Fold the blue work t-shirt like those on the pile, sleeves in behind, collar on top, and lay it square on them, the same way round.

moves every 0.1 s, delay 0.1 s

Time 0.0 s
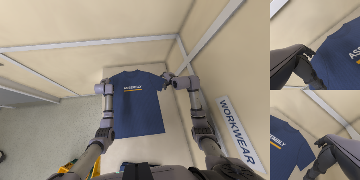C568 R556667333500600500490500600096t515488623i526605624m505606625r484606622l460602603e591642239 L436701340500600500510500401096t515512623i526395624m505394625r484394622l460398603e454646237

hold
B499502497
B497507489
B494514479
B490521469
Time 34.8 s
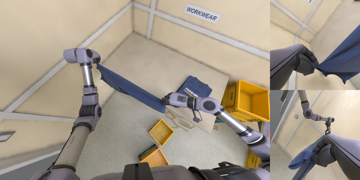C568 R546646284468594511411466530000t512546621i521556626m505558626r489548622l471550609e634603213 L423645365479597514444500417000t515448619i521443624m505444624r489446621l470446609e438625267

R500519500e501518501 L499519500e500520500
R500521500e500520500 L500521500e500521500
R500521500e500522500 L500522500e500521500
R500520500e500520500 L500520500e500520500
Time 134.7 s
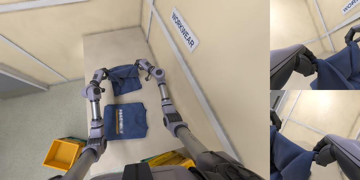C568 R501659367448577536457440568000t514549620i522560626m505559626r489552622l471553610e553643257 L443659349537576554498559419000t516453621i522439626m505439626r489447622l471447609e442651225

R494482518497500498500 L495482518497502500500
R494483516498499498500 L495483517496502500500
R495484516497499498500 L495484517496502500500
R494484517497499498500 L495484517496501500500
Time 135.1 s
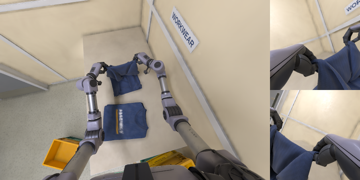C568 R498651375450581531455445570000t514549620i522560626m505559626r489552622l471553610e551635268 L441651358540579547495553416000t516453621i522439626m505439626r489447622l471447609e438646239

R495484517497499498500 L496484517496501500500
R495485517497499497500 L496485517496501500500
R495485517497500497500 L495486517497501500500
R494485517497500497500 L495486517497501500500
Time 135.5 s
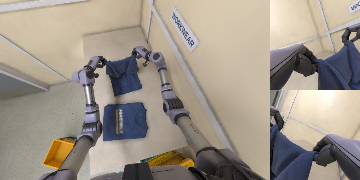C568 R496644383453584527452450572000t514549620i522559626m505559626r489552622l471553610e550626278 L439644365540581542494549413000t516453621i522439626m505439626r489447622l471447609e436640249

R494487516498499497500 L495487517496501500500
R495488515498499498500 L496488516496501500500
R497492510 L497492510498501500500
R499497503499500499500
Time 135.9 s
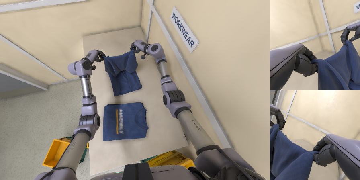C568 R494640389455586524450453573000t514549620i522559626m505559626r489552622l471553610e548618284 L438640371541583538493545411000t516453621i522439626m505439626r489447622l471447609e434635256

hold
hold
hold
hold
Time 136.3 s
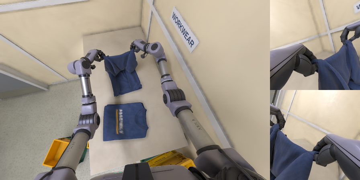C568 R494639389456587523450454573000t514549620i522559626m505559626r489552622l471553610e548617285 L438640371541583538492544411000t516453621i522439626m505439626r489447622l471447609e434634257

hold
R500500501
hold
hold
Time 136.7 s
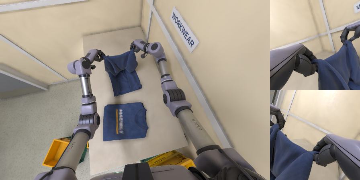C568 R494640389456587523450454573000t514549620i522559626m505559626r489552622l471553610e548617285 L438640371541583538492544411000t516453621i522439626m505439626r489447622l471447609e434634257

R500500500
hold
hold
B503500500
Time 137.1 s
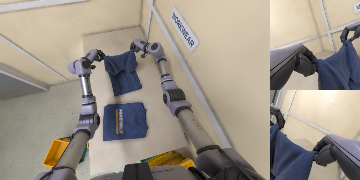C568 R494640389456587523450454573000t514549620i522559626m505559626r489552622l471553610e548616285 L438640371541583538492544411000t516453621i522439626m505439626r489447622l471447609e434634257

B512502501
B524504502
B537505502
B547506502
